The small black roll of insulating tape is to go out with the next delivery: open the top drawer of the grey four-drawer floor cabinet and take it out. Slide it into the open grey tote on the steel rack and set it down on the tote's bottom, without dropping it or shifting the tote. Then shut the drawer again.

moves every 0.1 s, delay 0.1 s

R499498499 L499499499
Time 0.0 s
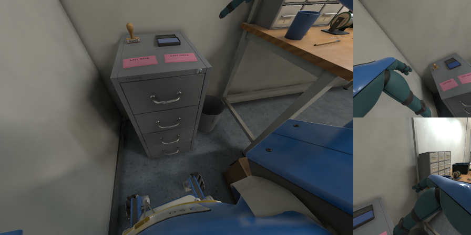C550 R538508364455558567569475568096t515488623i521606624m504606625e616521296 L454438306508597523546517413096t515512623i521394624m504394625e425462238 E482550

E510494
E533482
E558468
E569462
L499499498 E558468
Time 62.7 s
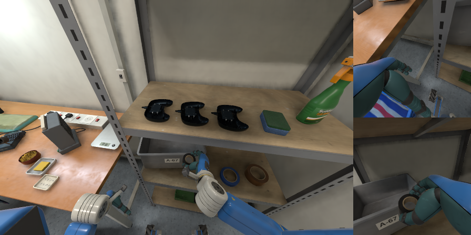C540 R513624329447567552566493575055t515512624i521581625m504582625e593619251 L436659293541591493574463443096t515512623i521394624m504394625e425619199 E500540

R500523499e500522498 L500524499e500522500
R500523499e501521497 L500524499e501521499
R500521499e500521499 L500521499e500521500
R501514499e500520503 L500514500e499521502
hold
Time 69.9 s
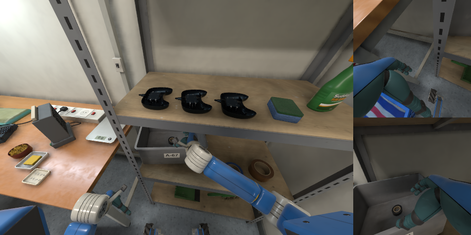C540 R506615345446568550563493577078t515500625i521594625m504593625e586618270 L436658293541591493574463443096t515512623i521394624m504394625e425620199 E500540

R519510454e520505460
R516510463500501500500e518501467
R511507475e512499477
R505504487
R501501495
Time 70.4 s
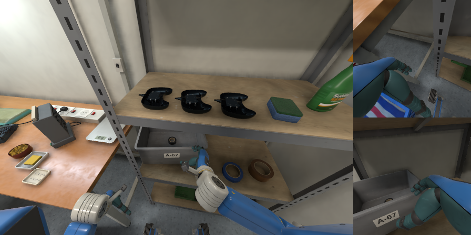C540 R513619329447567552566493575078t515500625i521594625m504593625e594619255 L436658293541591493574463443096t515512623i521394624m504394625e425620200 E500540

hold
hold
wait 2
R500499501
hold
hold
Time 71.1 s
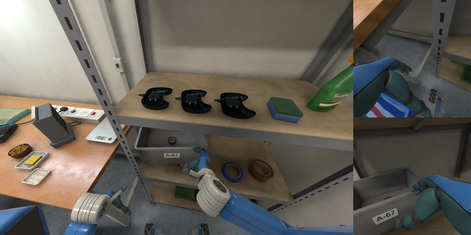C540 R513619329447567552566493575078t515500625i521594625m504593625e594619255 L436658293541591493574463443096t515512623i521394624m504394625e425620200 E500540

hold
hold
B496500499
B490500498
B484500497
B479499496
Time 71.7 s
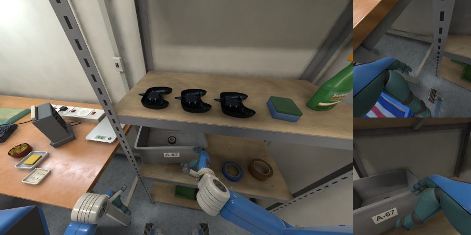C540 R513619329447567552566494575078t515500625i521594625m504593625e594619254 L436658292541591493574463443096t515512623i521394624m504394625e425620199 E500540

B474499495
B469499494
R500499499 B464500493
B459500492
B454500491
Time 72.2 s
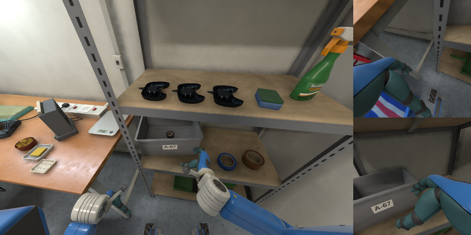C540 R513620329447567552566494575078t515500625i521594625m504593625e594619252 L436658292541591493574463443096t515512623i521394624m504394625e425620197 E500540

B450499490
B446499489
B443499489
B441499488
B437499487
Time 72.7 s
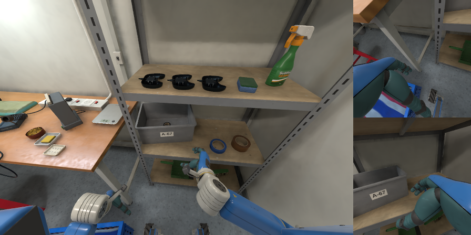C540 R513619329447567552566493575078t515500625i521594625m504593625e594619251 L436658293541591493574463443096t515512623i521394624m504394625e425620197 E500540

B434500487
B432500487
B429499486
B428499485
B428499486
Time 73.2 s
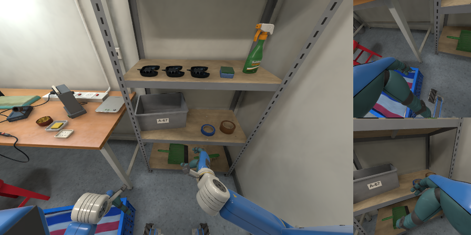C540 R513619329447567552566493575078t515500625i521594625m504593625e594619251 L436658293541591493574463443096t515512623i521394624m504394625e425620196 E500540

B426499485
B426499485
B425500485
B426500486
B427499486
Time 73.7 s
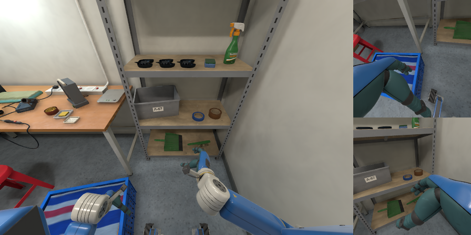C540 R513619329447567552566493575078t515500625i521594625m504593625e594619250 L436658293541591493574463443096t515512623i521394624m504394625e424620196 E500540

B429499486
B429499486
B433500486
B435500487
B437499488
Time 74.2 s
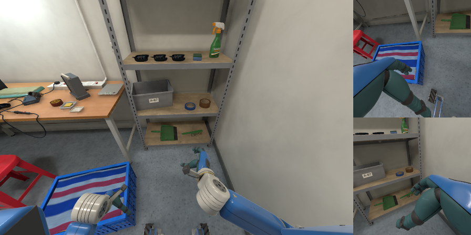C540 R513619329447567552566493575078t515500625i521594625m504593625e594619251 L436658293541591493574463443096t515512623i521394624m504394625e424620197 E500540

B439499488
B443499488
B448499489
B451499491
B455500491
